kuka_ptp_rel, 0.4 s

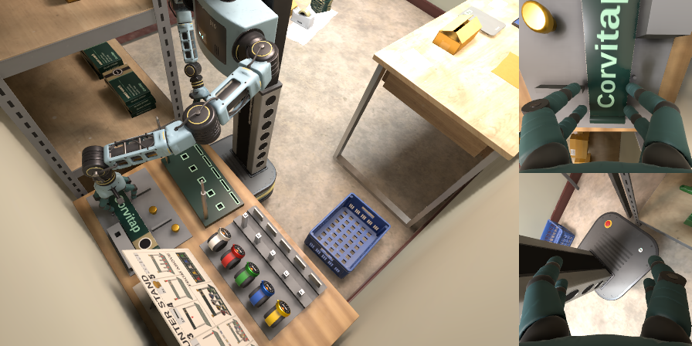R joints -23 52 -62 88 123 -8 5, 61 -169 591, 6 61 -79, 63 -64 -45, 112, tips 19 -66 131, 19 66 131, -19 66 131, -19 -66 131. L joints 79 23 -91 43 87 -79 -157, 611 239 882, -1 0 -100, 100 5 -1, 60, tips 19 35 131, 19 -41 130, -19 -36 131, -19 36 131. Torso joints 726. Base. Camera 589 856 1880, -36 -39 -85, -82 57 9

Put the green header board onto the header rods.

R: PTP_REL {A1 -0.02, A2 0.08, A3 -0.01, A4 0.11, A5 0.01, A6 0.03, A7 0.02}
L: PTP_REL {A1 0.04, A2 0.04, A3 0.03, A4 0.11, A5 -0.04, A6 -0.06, A7 0.07}
L: GRIP(0.0)
L: SET_thumb({thumb_x 0.0, thumb_y -24.8, thumb_z -7.3})
L: SET_index({index_x 0.0, index_y 35.9, index_z -12.4})
L: SET_middle({middle_x 0.0, middle_y 35.6, middle_z -13.2})
L: SET_ring({ring_x 0.0, ring_y -35.3, ring_z -13.2})
